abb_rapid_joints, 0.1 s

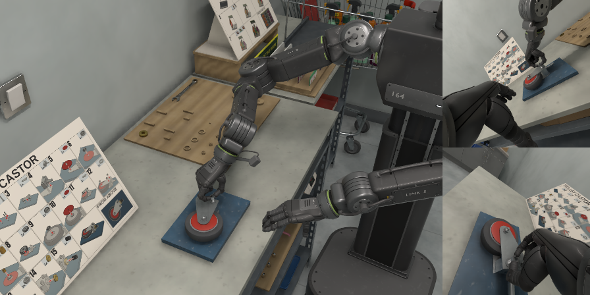R joints 31 59 -35 98 35 -69 54, 553 -398 68, 0 0 -100, 91 -42 0, 3, tips 15 27 91, 16 49 92, 5 36 56, -8 35 50, -18 34 45. L joints 85 3 -106 64 102 -19 -11, 589 -168 117, 12 -27 -96, -41 87 -29, 81, tips 13 10 103, 18 -89 104, 3 -90 105, -11 -90 102, -24 -88 86. Torso joints 770. Base. Camera 1316 101 938, -68 -41 -61, -52 85 0
T_ROB_R: MoveAbsJ [31.0,58.7,-35.4,97.5,34.7,-69.3,53.8], vmax, fine, tool0;
T_ROB_R: g_MoveTo 2.9;
T_ROB_R: Set_thumb [14.8,27.2,90.6];
T_ROB_R: Set_index [15.5,48.9,91.7];
T_ROB_R: Set_middle [5.3,36.5,56.1];
T_ROB_R: Set_ring [-8.2,35.1,49.6];
T_ROB_R: Set_little [-17.9,33.8,45.1];
T_ROB_L: MoveAbsJ [84.7,3.3,-106.2,64.0,101.7,-19.0,-11.1], vmax, fine, tool0;
T_ROB_L: g_MoveTo 80.6;
T_ROB_L: Set_thumb [12.6,10.4,103.3];
T_ROB_L: Set_index [17.7,-89.1,104.2];
T_ROB_L: Set_middle [3.3,-89.6,105.2];
T_ROB_L: Set_ring [-10.5,-90.1,102.1];
T_ROB_L: Set_little [-23.7,-87.9,85.7];
Set_torso [770.4];
Set_base [0.0,0.0,0.0];

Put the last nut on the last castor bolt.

T_ROB_R: MoveAbsJ [30.5,58.6,-35.5,97.2,34.4,-68.7,54.0], vmax, fine, tool0;
T_ROB_R: g_MoveTo 0.0;
T_ROB_R: Set_thumb [14.6,30.6,89.2];
T_ROB_R: Set_index [16.2,45.1,89.8];
T_ROB_R: Set_middle [5.3,36.4,56.8];
T_ROB_R: Set_ring [-8.4,34.4,50.3];
T_ROB_R: Set_little [-17.6,33.8,45.1];
